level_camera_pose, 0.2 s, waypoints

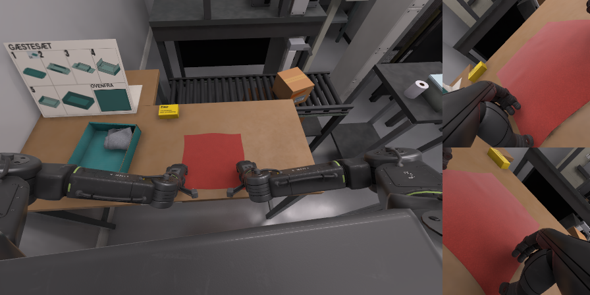R 75 649 244, 0 100 -1, -16 1 99, 41, tips 12 12 104, 18 66 105, 4 65 105, -11 66 102, -23 67 92. L -139 648 233, 0 100 -1, -1 -1 -100, 41, tips 13 -12 104, 18 -66 105, 3 -65 105, -10 -66 102, -23 -68 92. Base. Head -7 60. Camera 1471, 0 87 50, 100 0 0
R519662311500600499484501599041t500500500i500500500m500500500r500500500l500500500 L465662308500600499499499400041t500500500i500500500m500500500r500500500l500500500 B500500500 E500500

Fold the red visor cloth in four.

R519662313500600496486504599040 L465662310500600496499496400040t500499500l500501500
